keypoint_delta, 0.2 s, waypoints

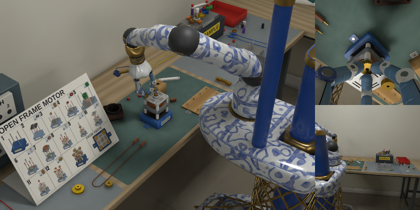R -53 1111 1516, 15 99 1, 33 -6 94, 13, tips 0 -15 147, 11 8 147, -13 6 147. Base. Camera 1257, 0 61 79, 100 0 0

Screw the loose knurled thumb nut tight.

R501494500501501495496501506t500501500i502505502m500501500 B500500500
